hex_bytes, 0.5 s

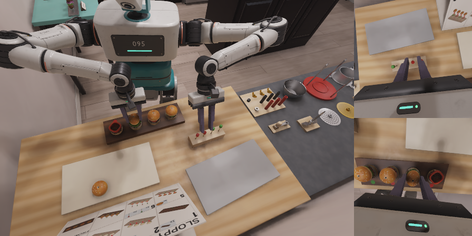R -160 653 415, 0 100 0, -96 0 -26, 46. L 155 614 352, 14 90 -41, -94 0 -33, 29. Base. Camera 736, 4 84 54, 100 -5 0

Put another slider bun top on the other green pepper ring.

8067FD8777ED7EE8006BB800800800800800800C5C800800800
